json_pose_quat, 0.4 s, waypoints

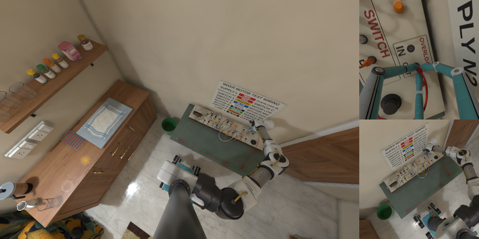R 723 -417 834, 21 0 -98, 69 -70 15, 9, tips 0 -10 201, 9 5 201, -10 6 201. Base. Camera 32 19 1991, 37 20 -91, 46 -89 -1
{"arm": {"position": [0.723, -0.417, 0.834], "rotation": [0.041, 0.918, 0.382, 0.097], "gripper": 0.009, "thumb": [0.000, -0.010, 0.201], "index": [0.009, 0.005, 0.201], "middle": [-0.010, 0.006, 0.201]}, "base": [0.000, 0.000, 0.000]}

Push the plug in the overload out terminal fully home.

{"arm": {"position": [0.721, -0.418, 0.826], "gripper": 0.025, "thumb": [0.000, 0.014, 0.190], "index": [-0.021, -0.012, 0.185], "middle": [0.021, -0.012, 0.185]}}
